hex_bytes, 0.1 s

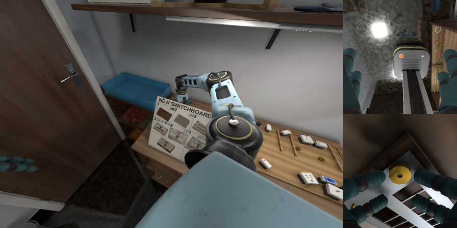R 75 584 622, 3 100 -8, 92 0 38, 31, tips 18 -24 109, 19 23 109, -19 23 109, -19 -23 109. L -465 355 76, 0 100 0, 58 0 81, 112, tips 19 66 131, 19 -66 131, -19 -66 131, -19 66 131. Base. Head -54 46. Camera 626, 0 72 70, 100 0 0

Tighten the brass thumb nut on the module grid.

8038338007C87FE561B92800800800800800800800800800800800800800800800800800800000800800800800800800800800800800800800800800800800800
